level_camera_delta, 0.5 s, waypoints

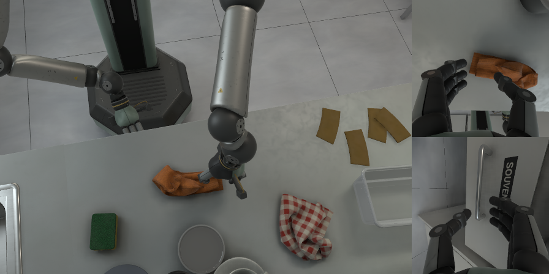R -154 1136 406, 38 57 -73, 27 -82 -50, 34, tips 0 -27 145, 23 25 147, 0 25 147, -23 25 146. L 102 922 242, -9 100 -3, -94 -9 -32, 51, tips 0 35 145, 23 -33 147, 0 -33 147, -23 -34 147. Base. Camera 1786, 7 93 36, 100 -7 0

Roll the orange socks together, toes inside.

R500500500500500500501t500500500i500501500m500500500r500500500 L496504497499520502501i500501500m500501500r500500500 B500500500
